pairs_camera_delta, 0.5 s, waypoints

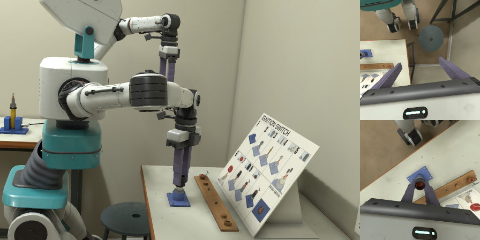R 2 188 1315, -9 97 22, 54 -14 83, 30. L -59 -132 1686, -8 97 22, -25 -23 94, 128. Base. Camera 540, 8 -97 -22

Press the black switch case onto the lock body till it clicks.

R: position x=-2 y=+15 z=+3 rotation rx=+0.1 ry=+0.4 rz=+0.0 grip=-30 | base forward=+0 left=+0 turn_left=+0.0
